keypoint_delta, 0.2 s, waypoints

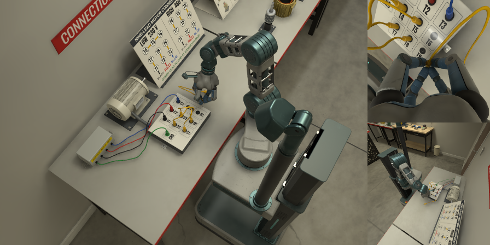R 25 1445 856, -11 94 -32, 63 32 71, 9, tips 0 -19 156, 17 0 155, 0 9 151, -9 0 151. Base. Camera 1539, -4 89 46, 100 5 0

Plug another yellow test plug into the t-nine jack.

R519503481456495522441492510t500516491i475501485m500487491r514500491 B500500500
